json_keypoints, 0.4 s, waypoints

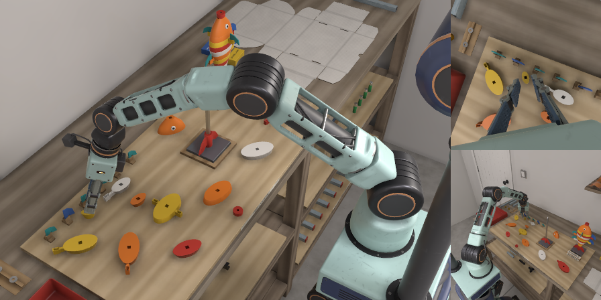R 670 228 73, 26 19 -95, 58 -81 0, 31. Base. Camera -76 821 1121, 37 -61 -70, -85 -52 0
{"arm": {"points": [638.9, 204.7, 186.5, 655.3, 248.6, 73.0, 685.3, 206.8, 72.9]}, "base": [0.0, 0.0, 0.000]}

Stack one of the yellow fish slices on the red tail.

{"arm": {"points": [636.0, 203.4, 153.6, 652.6, 247.7, 40.4, 683.0, 206.1, 40.3]}, "base": [-0.1, 0.1, 0.000]}
